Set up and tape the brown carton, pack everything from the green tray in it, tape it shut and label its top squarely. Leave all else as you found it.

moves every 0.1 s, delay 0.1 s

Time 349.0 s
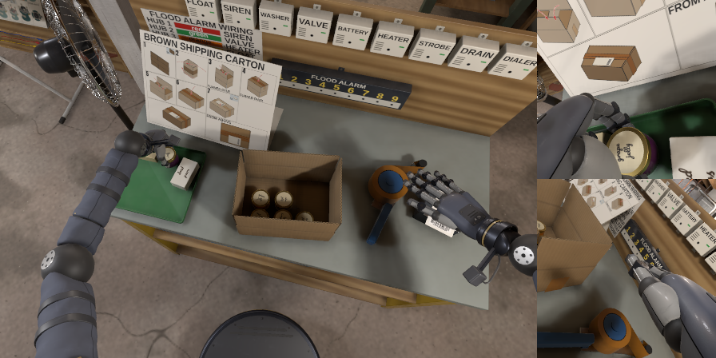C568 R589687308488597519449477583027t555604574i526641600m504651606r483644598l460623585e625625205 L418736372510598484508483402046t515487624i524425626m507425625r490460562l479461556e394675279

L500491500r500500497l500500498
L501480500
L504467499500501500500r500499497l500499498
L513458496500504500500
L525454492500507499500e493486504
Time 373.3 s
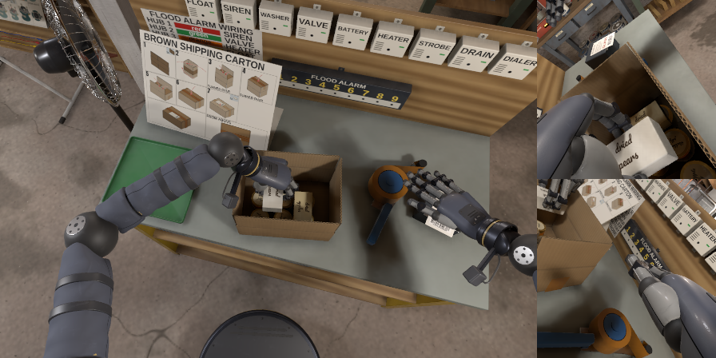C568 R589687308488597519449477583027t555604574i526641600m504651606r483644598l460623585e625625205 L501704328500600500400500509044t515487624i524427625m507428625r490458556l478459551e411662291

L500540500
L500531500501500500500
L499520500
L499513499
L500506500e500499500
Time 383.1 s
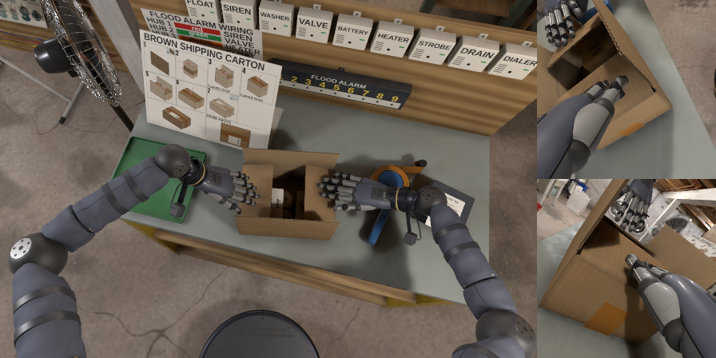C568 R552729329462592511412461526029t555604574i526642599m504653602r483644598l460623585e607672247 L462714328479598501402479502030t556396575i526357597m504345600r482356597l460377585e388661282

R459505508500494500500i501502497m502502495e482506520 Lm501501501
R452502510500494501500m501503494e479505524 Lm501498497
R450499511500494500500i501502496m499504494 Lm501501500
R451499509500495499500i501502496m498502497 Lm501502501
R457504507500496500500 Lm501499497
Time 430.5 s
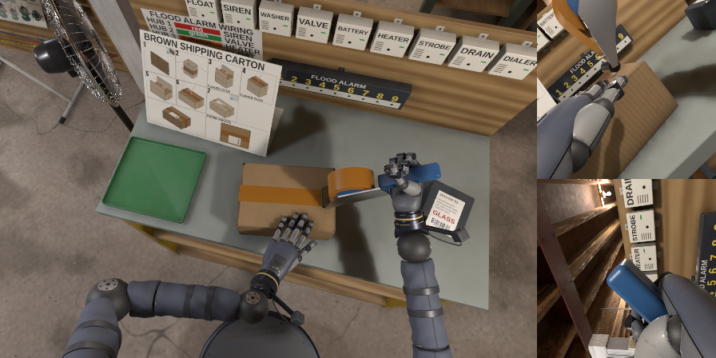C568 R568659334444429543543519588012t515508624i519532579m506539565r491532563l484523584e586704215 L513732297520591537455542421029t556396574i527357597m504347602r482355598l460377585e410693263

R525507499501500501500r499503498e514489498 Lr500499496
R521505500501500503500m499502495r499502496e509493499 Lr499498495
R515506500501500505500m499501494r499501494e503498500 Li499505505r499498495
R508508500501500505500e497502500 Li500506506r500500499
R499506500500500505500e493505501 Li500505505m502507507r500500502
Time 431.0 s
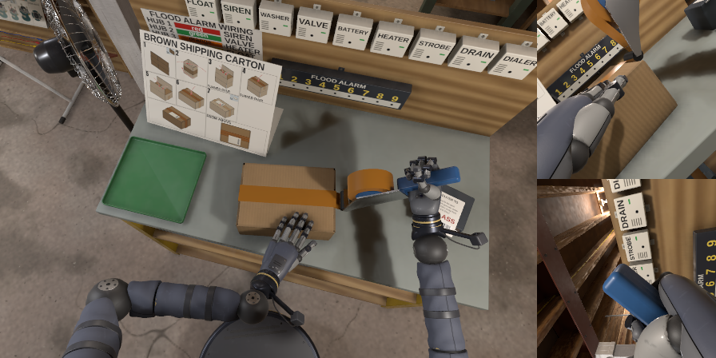C568 R580663334449425542542521588013t515508624i519532579m505540566r490534563l484523584e591700213 L513732297521591537455542421030t556396574i526356597m504346601r482353593l460377585e410693263

R489495501500500505500m501501497r501503496e490508502 Li500503503
R487494501500500504500i500501498m502502496e489508502 Li500504504r500502503
R493505501m503502495r502502495e492505501 Li500504504m502508508
R497515501500500503500r502502493e493505500 Lr500502502
R498518501m502501493r501501492
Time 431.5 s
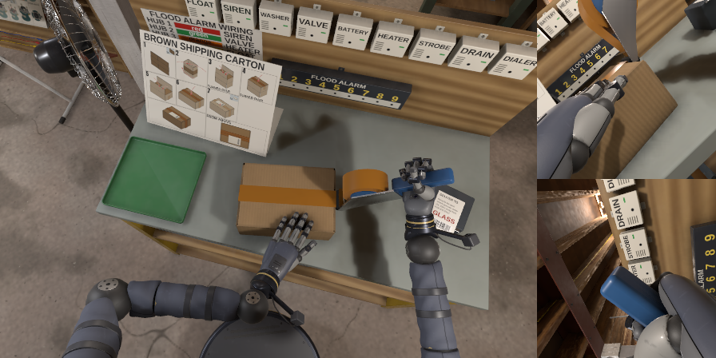C568 R578665334452423542541522588013t515508624i519533578m506539567r491535563l484523584e588702213 L513732297521591536455542421030t556396574i527357597m504346601r482354596l460377585e410693263

R497518501m501501493r500501492 Lr501501502
R497518501
R498518501 Lm502508508
R498518500 Lr501502502
R497518500 Lm502508509
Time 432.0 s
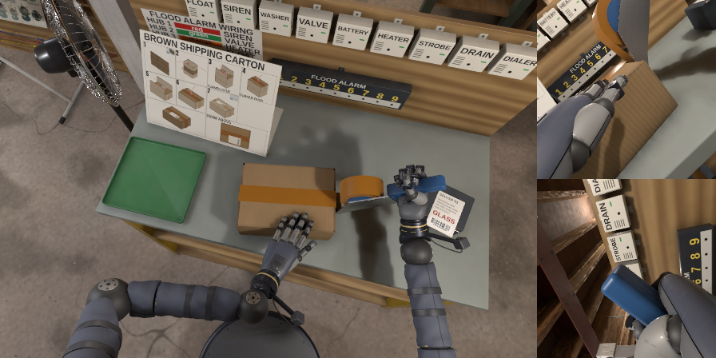C568 R578675334452423542542522588013t515508624i519533577m507539566r491534562l485523583e587703214 L513732297521591537455542421029t556396574i527357597m504346601r482354597l460377585e410693263

R497518501
R493511501500500502500
R485499502499500498500
R479490502499500495500 Lr500502502
R478488502499500494500
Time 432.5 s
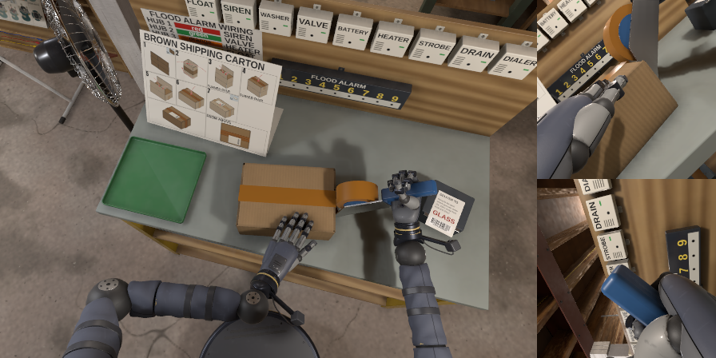C568 R575682334448426542543520588013t515508624i519533577m507539566r491534562l485523583e586704214 L513732297521591537455542421029t556396574i527357597m504346602r482355597l460377585e410693263

R481491502499500497500
R487496501 Lm502508508r501502503
hold
Li501503504
hold
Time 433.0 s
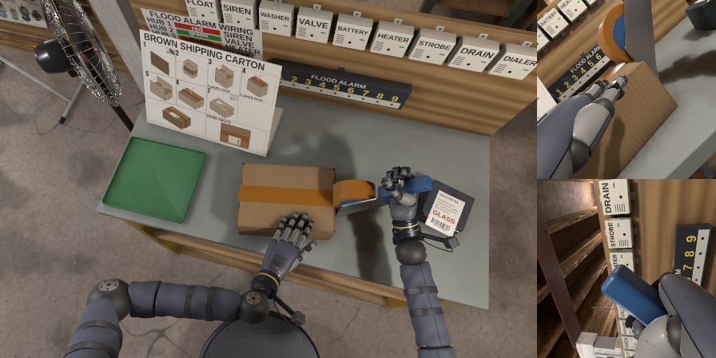C568 R569678334440433543545516588013t515508624i519533577m507539566r491534562l485523583e588703214 L513732297520591537456542421029t556396574i526357597m504347602r482355597l460377585e410693263

R489499501499500504500
R480495502499500500500
R473493503499500497500 Li501502503m503508508
R472493503499500496500
R489494501499501500500 Li502502502
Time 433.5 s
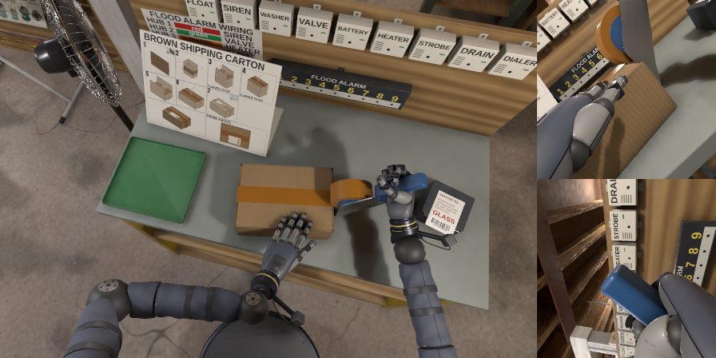C568 R564676335434438543546512588013t515508624i519533577m507539566r491534562l485523583e589702215 L512732297520591537456543421029t556396574i526357597m502347602r482355598l460377585e410693263

R519495499499501506500 Lm505507508r502501502
R534485498499501508500 Lm506507508
R528467499500501506500e511491497 Li501502502r501502502
R517456499500501505500 L502506499m505507507r500504504
R511453499 Lm505506506
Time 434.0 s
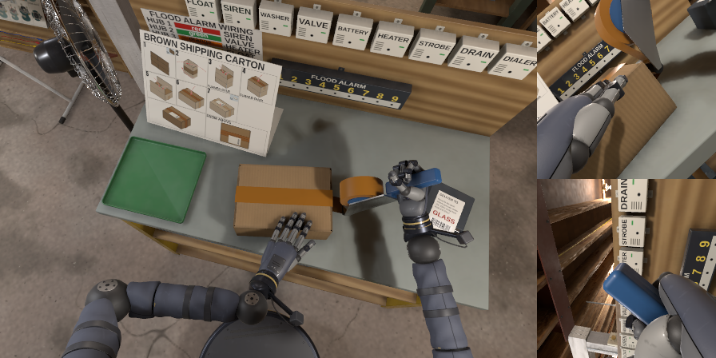C568 R571667334434438543546513588013t515508624i519533577m507539565r491534562l485523583e594697214 L512732297521591537456543421029t556396574i527356597m504346602r483355597l460377585e410694263

R510453500500500503500 Lm505506506r500501501
R511454500 Lm505508507r500502501
R509464500500500502500 Li501503502
R504483500
Lm505509509r500501502
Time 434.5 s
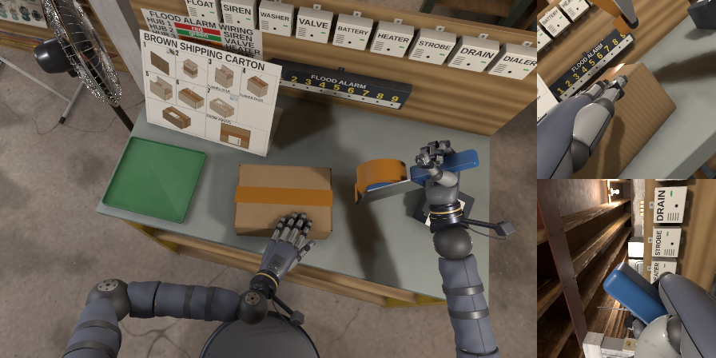C568 R577644334436436543545514588013t515508624i519533577m507539565r491534562l485523583e602690215 L512732297521591537456542421029t556396574i527357597m504347602r483355597l460377585e410694263

Li500504504m505507508r500500501
Li500503503r500501502
R501499501500500501500 Lm505509509r500502503
L501504499m505508509r500503503
L501493500i501502503
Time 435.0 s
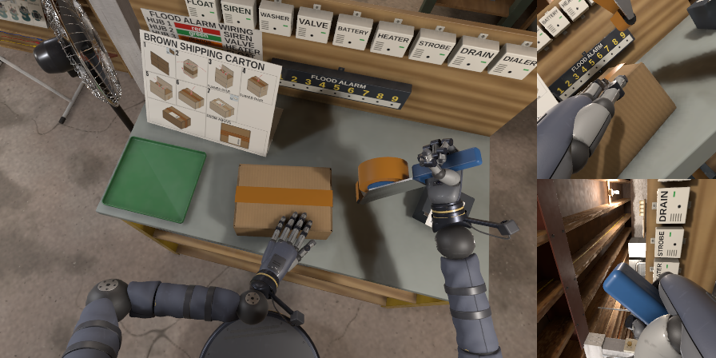C568 R577643334437436543545514588013t515508624i519533577m507539565r491534562l485523583e602690215 L512732297520591537456542420029t556396574i527357596m504346601r482354597l460377585e410694263

R499499500499500503500 L501482501497503503500i501502503r500502502
R496493499494501510500 L502478506499507504500i500500501m503507506e498480517
R491487497489502518500 L501477512500510505500i499498498m498499499r500498498e495472522
R482487495485498521500e471527504 L500474520501516508500m496495495
R476490494481493519500m498502499r499503498e477520507 L499471527503521510500m496492492
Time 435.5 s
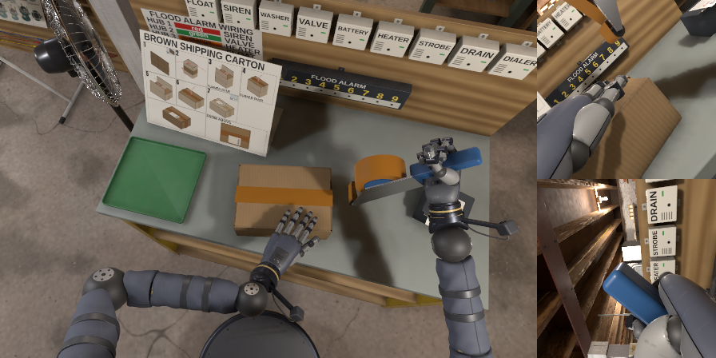C568 R576640334447431549544528586013t515508624i519533577m507539565r491534562l485523583e597695215 L513724299519592534447539424024t556396574i527358599m509355610r482357599l460377585e409686269

R471496494479486514500m497504498r498503498e497503504 L497467533503524511500
R469502493480480510500m497504499e522481499 L495464535502524512500
R467505492485477503500m497503497r498503497e543458493 L493461536501520511500
R466505492492477497500m499502495r499502495e552440494 L490459533499516508500
R467504494499481493500m501501493r500501494e547436501 L488461527497510505500
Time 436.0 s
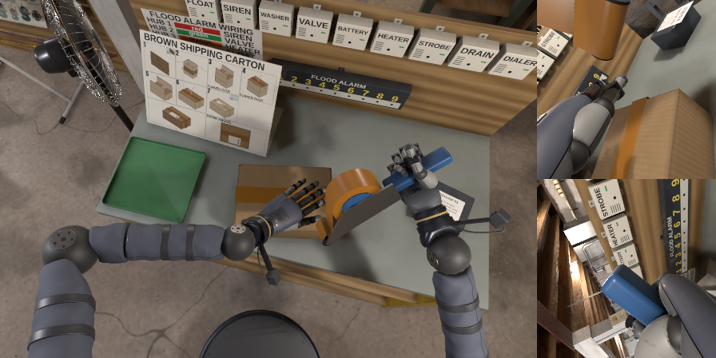C568 R560640331446439557512562577014t515508624i519533577m504540567r490535564l484523584e600692216 L511706317512594532415526455029t556396574i526357597m505347602r482355598l460377585e405652284

R468504498503486491500e533447511 L487466521496506503500
R467504501507488490500e511481518 L487467518494503501500e497461498
R460503502513488486500e487521526 L484461518490500499500e492477495
R452503503519488483500e473541533 L481456517485499498500e488488495
R445503504523489481500 L477453513479498496500
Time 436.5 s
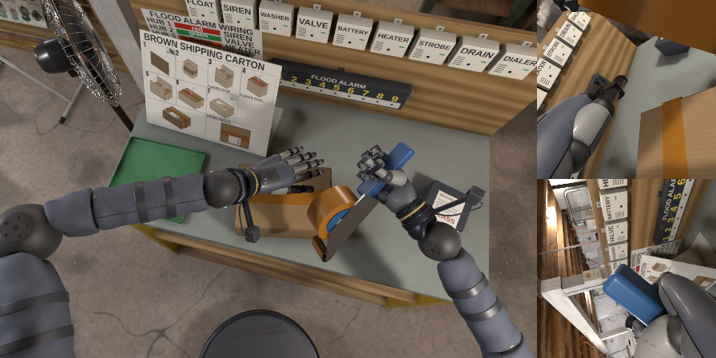C568 R540642328421448533501552585013t515508624i519533577m505539566r490534563l484523584e611678223 L504685329511597521409518462029t556396574i526357597m505347602r482355598l460377585e402627285

R441503504526491480500m502502497r501503496 L473452509474498494500
R441504504527492479500m502503496 L469453506470498492500
R443505503526492479500m503503496r502502495 L468455503467498491500
R446507502526492479500r501502494 L467458502467498491500
R454507502523494482500m501502495r500501493 L471466500471498493500e504498502
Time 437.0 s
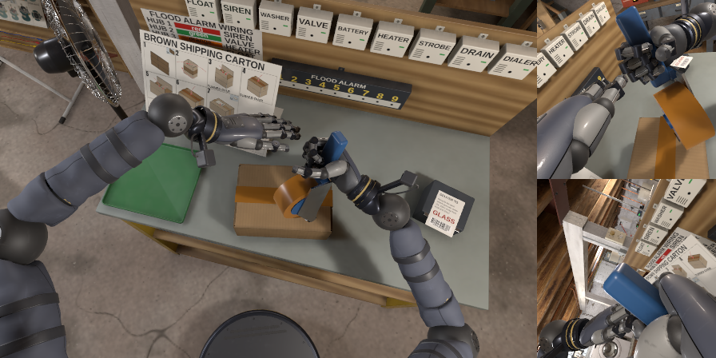C568 R508645329403474496495506600014t515508624i519533577m506540566r491535563l484523584e591695244 L489659332522594474412508453029t556396574i526357597m505347602r482355598l460377585e398627283

R475503501512497490500m499502494r499501493 L483482499483499497500
R493501499503499496500
L502500498
hold
R501499501500501499500
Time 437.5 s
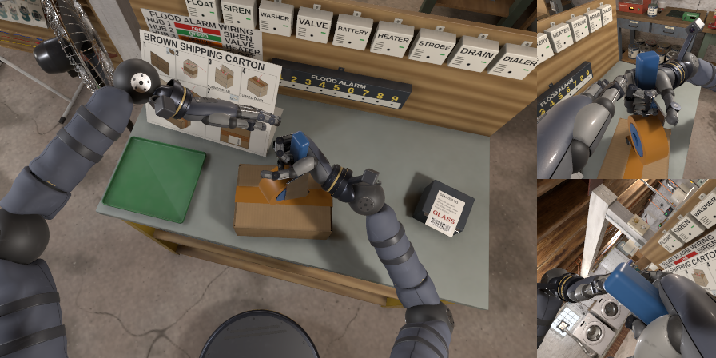C568 R495648329401492486487486598013t515508624i519533577m506540565r491534562l484523584e584696253 L481650332529582450413500450029t556396574i526357597m505347602r482355598l460377585e399627284

R499499501
R499499500500500498500
hold
hold
hold
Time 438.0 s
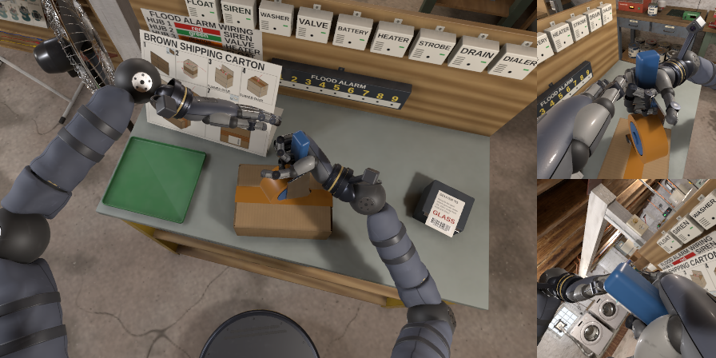C568 R496648329401493487488486598013t515508624i519533577m506540565r491534562l484523584e584695253 L481650332528582450413500450029t556396574i526357597m505347602r482355598l460377585e399626284

hold
hold
L500500499
hold
R500499499
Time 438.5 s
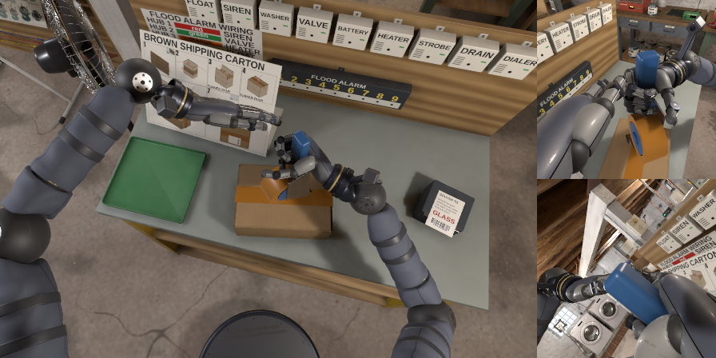C568 R496648329401493487488487598013t515508624i519533577m506540565r491534562l484523584e584695253 L482650332528582450413500450029t556396574i526357597m505347602r482355598l460377585e399626284

hold
hold
Lt505504502i500502503m500501501
Lt521524515i498510511m500509508r500503503
Lt519554534i496525522m499520516r502513512l502504505
Lt493580546i495533523m499534519r503520517l505507508
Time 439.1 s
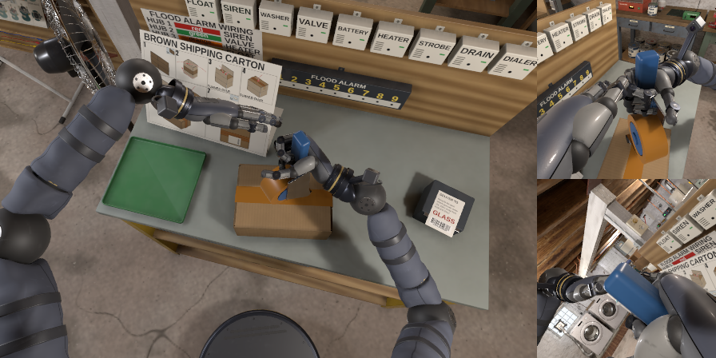C568 R496648329401493487488486598013t515508624i519533577m506540565r491534562l484523584e584695253 L482650332528582450413500450032t563401577i526360601m505349605r482356598l460377585e399626284

Lt447591536i497525515m500532514r504525517l509513513
Lt443566518i498515507m500523507r503517510l509514512
Lt463537502m500514502r502518507l506510508
Lt488515497m500507501l503506504
Lt493506498
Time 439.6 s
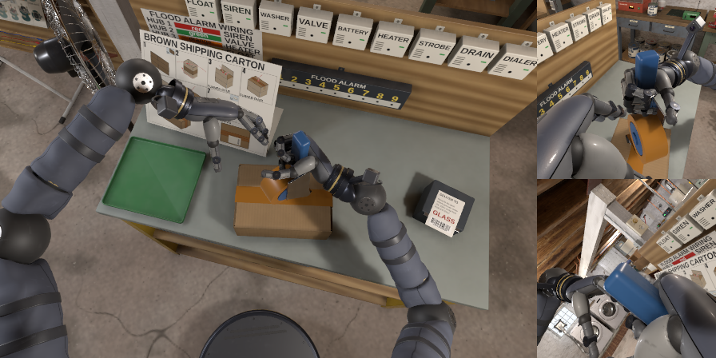C568 R496648329401493487488486598013t515508624i519533577m506540565r491534562l484523584e584695253 L482650332528582450413500450096t522507625i521396625m504390625r487385619l470393601e399626284

B500500495
B500500483
Ll501501501 B500500466
R503499499 L503500499 B500500452
Ll501500500 B500500441
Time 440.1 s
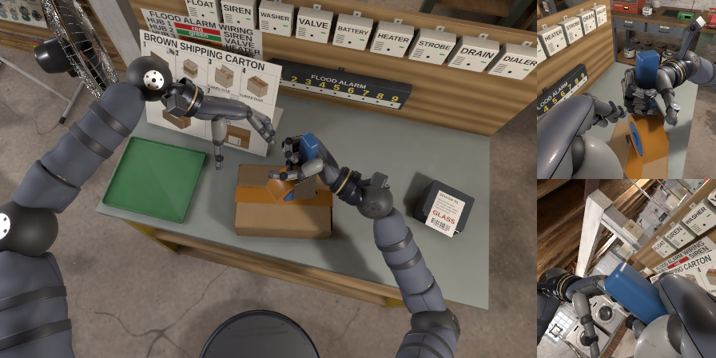C568 R502648329401493492493486599013t515508624i519533577m506540565r491534562l484523584e587695248 L488650332526582449411500454096t515512623i521396625m504394625r487393621l472396602e403626288

Ll500499500 B500500434
R501499499 L501499499 B500500430
B500500430
B500500434
B500500442
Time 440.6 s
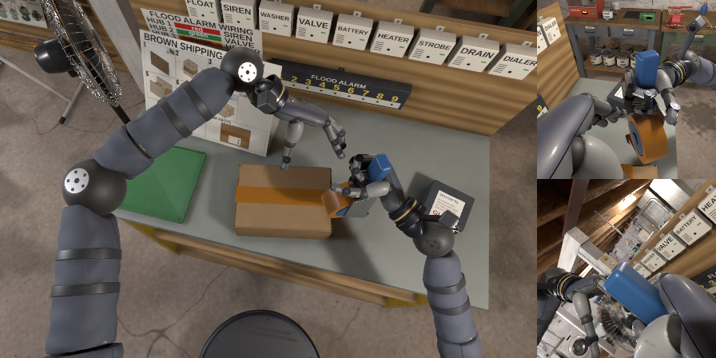C568 R535648320402493517517487598013t515508624i519533577m506540565r491534562l484523584e597695221 L523650327512582444402500478096t515513623i521396625m504394625r487393621l472396602e429626305

R499499499 B500500454
B500500467
R497499500 L497500500 B500500482
L496500501
R497499501
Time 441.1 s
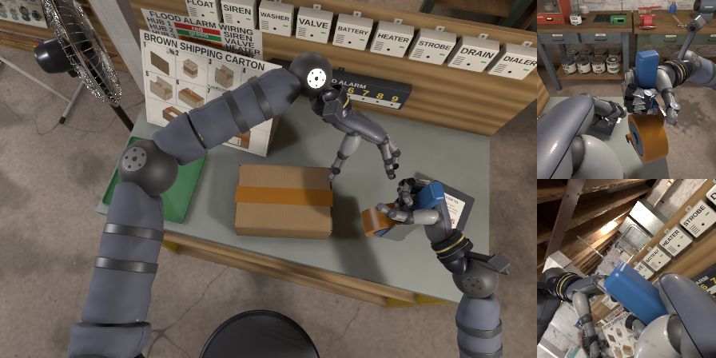C568 R555648311405493532533487594013t515508624i519533577m506540565r491534562l484523584e600695203 L543650319503582443400500494096t515512623i521396625m504394625r487393621l472395602e447626313

hold
hold
hold
R502525498 L500499499501499500500t500496501i500504501m500504500r500505500l500503502
R502552498 L498499499502499500500t500488502i500512501m500512500r500513500l500509505
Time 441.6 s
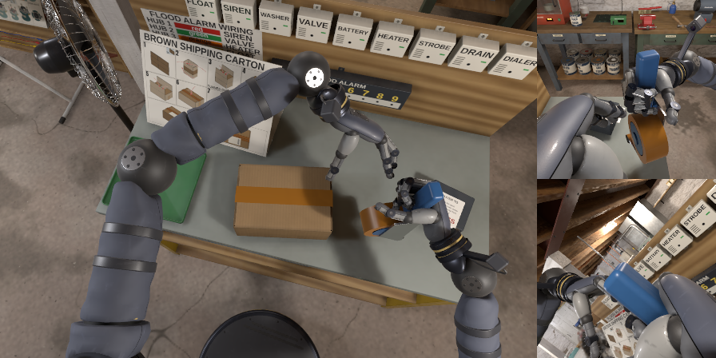C568 R554648311405493532532486594013t515508624i519533577m506540565r491534562l484523584e600695204 L542650320504582443400500493096t515513623i521396625m504394625r487393621l472395602e447627313

R499563499 L498499500501500500500t500488501r500513500
R498557500 L500498500498501500500t500487500i500507499m500512500r500512500l500509504
R498535500 Lt500490500i500507499m500512500r500513500l501510503
Lt500488500i500509500m500512500r500513500l500510502
Lt500494500i500511500m500511500r500505500l500508501
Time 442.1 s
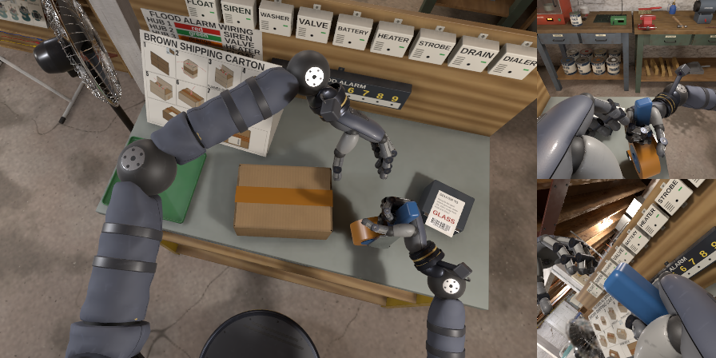C568 R554676311405493532532487594013t515508624i519533577m506540565r491534562l484523584e585707197 L542649320504582443400500493071t515496624i521410626m504410625r487411621l472408608e447626313

Lt500496500i500504500m500505500r500504500l500506500
Lt500497500i500504500m500503500
Lt500496500
R500500500 L501501499t500495500i500504500m500502500
R500503500 L514505496t500499500i500501500m500501500
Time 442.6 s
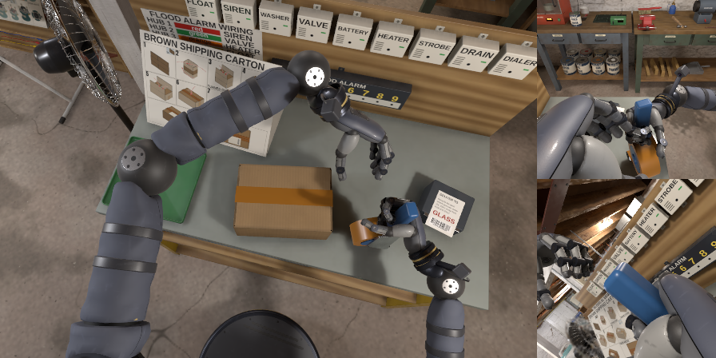C568 R554675311405493532532486594013t515508624i519533577m506540565r491534562l484523584e585707197 L542649320504582443400500493052t515487625i521420626m504420626r488420621l473418609e447626313

R500506500 L530511491
R501508499499501500500 L540515488t500501500
R502508499 L542517487e535504492
R501508500500502499500 L541516487
R500508500 L538514488
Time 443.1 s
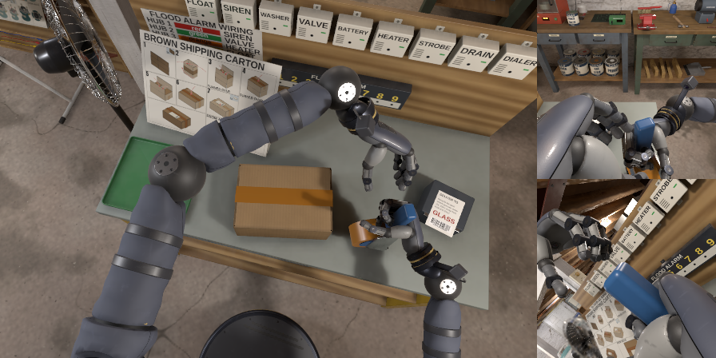C568 R554679311406493533533487593013t515508624i519533577m506540565r491534562l484523584e583708196 L558656315503582442400500494050t515486625i521421626m504421626r487420621l473418609e461629310

R499505500 L525510492
R499501500499500499500 L509504496
hold
L498499500
hold
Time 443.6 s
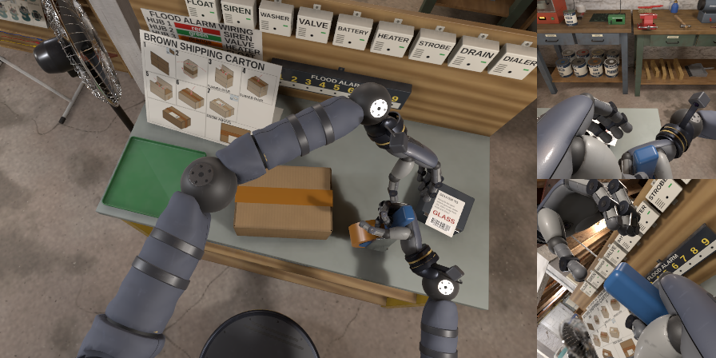C568 R554682311406493534535487593013t515508624i519533577m506540565r491534562l484523584e581708196 L569660312504582443400500493050t515486625i521421626m504421626r488420621l473418609e472631307

L500500499t500497500i500503500m500503500r500502500l500503500
R501499499 L501507494t500495500i500506500m500505500r500505500l500506500
L500516488m500505500l500506500
L500518487t500495500i501506500m500505500r500505500l500506500
L500514490t500496500i501507500m500505500r500505500l500506500
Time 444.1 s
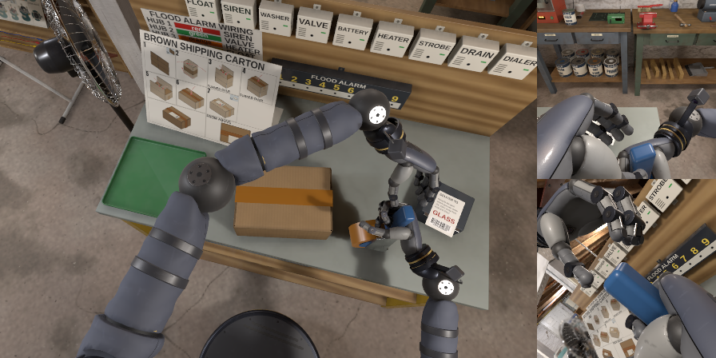C568 R554682311406493534535487593013t515508624i519533577m506540565r491534562l484523584e581708196 L569664309503582443400500494041t515482625i520426626m504425626r488424621l473424609e470633307

L500511492t500496500i500507500m500505500r500505500l500505500
L500508493t499495500i500507500m500505500r500505500l500505500e496500502
L500504496t499495500i500507500m500505500r500505500l500505500e497499500
L499501499t500495500i500502500m500506500r500505500l500505500
L499500499t500495500i500501499m500506500r500505500l500505500
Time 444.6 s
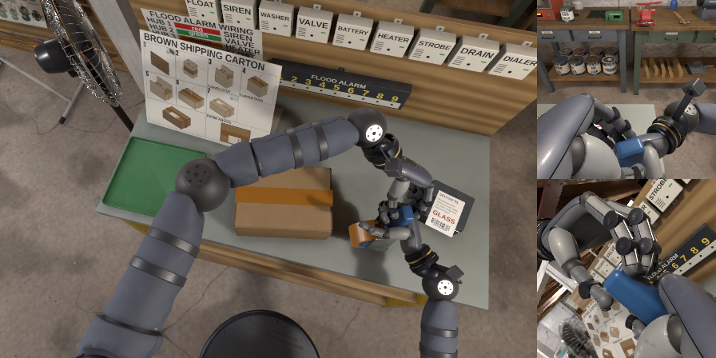C568 R554682311406493534535487593013t515508624i519533577m506540565r491534562l484523584e581709196 L570669305504582443400500493027t515476625i521435626m504433626r488431621l472432609e468635308

Lt500494500m500506500r500505500l500505500
Lt500495499m500500499r500505500l500505500
Lt500494500r500505500l500505500
Lt501489497i499507499m500506498r500505500l500503500
Lt502476491i499515495m500511496
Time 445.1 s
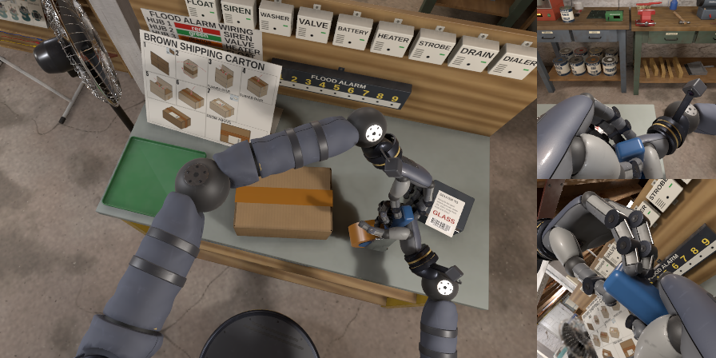C568 R554682311406493534535487593013t515508624i519533577m506540565r491534562l484523584e581709195 L570669305504582443400500493020t515470625i521435625m504435626r488439622l472440609e468635308

Lt504465483i499521492m500515495r501505498
Lr501506498
Lt504465483i499521492m501514494l500501500
hold
R500500500500500500500m500501499r500501499
Rm500500499l501500500
Rt500499500m500500499r500500499l499500500
